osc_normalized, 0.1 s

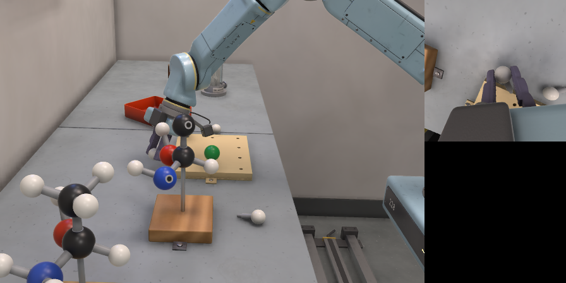R 674 -151 50, 34 24 -91, 58 -81 0, 25. Base. Camera 554 819 475, 0 -93 -37, -100 -1 3

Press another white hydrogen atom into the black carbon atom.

[0.011, 0.057, 0.106, 0.032, 0.002, -0.095, 1.00, 0.000, 0.000, 0.000]
